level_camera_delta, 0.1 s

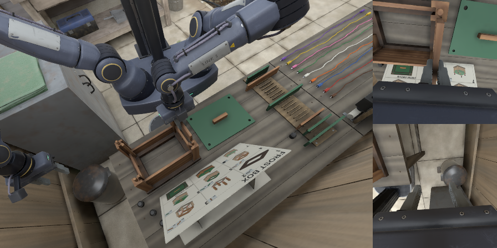R -494 576 122, 0 100 0, -84 0 -54, 56. L -67 564 295, 7 99 -11, 84 0 54, 8. Base. Camera 777, -8 88 46, 100 9 0

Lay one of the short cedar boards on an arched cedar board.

R500500500500500500500 L499506500500500500492 B500500500
